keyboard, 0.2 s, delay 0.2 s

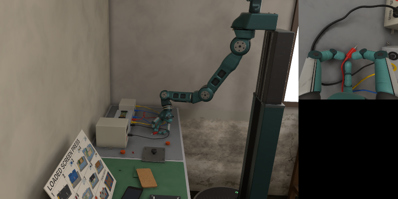R 66 784 1641, -48 83 -29, -80 -28 53, 20, tips 0 -19 137, 16 9 137, -16 9 136. Base. Camera 791, 1 33 95, 100 -3 0

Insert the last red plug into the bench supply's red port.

> f1 w1 x10 thumb 0 6 0 index -5 -3 -1 middle 4 -2 0
